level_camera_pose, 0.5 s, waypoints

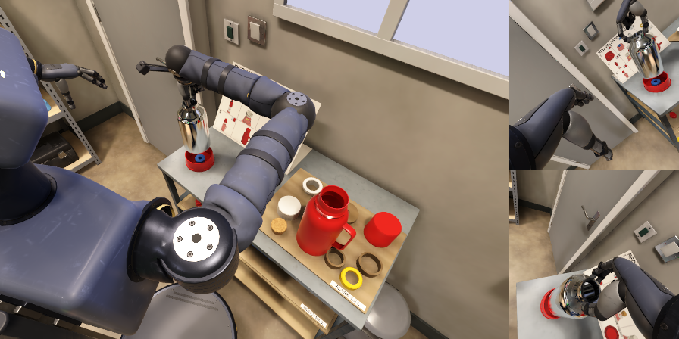R -193 525 707, 0 100 0, -9 0 100, 44, tips 15 14 124, 23 73 125, 6 72 125, -10 43 56, -22 42 51. L -533 527 731, 19 97 17, -72 26 -65, 96, tips 15 12 123, 21 -106 124, 4 -106 125, -13 -107 122, -28 -104 102. Camera 817, 2 78 63, 100 -3 0
R452631427500600500491500600044t500500500i500500500m500500500r500500500l500500500 L367632433519597517428526435096t500500500i500500500m500500500r500500500l500500500

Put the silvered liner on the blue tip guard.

R451636427500600500492500600029t502529494i498484496m500485495
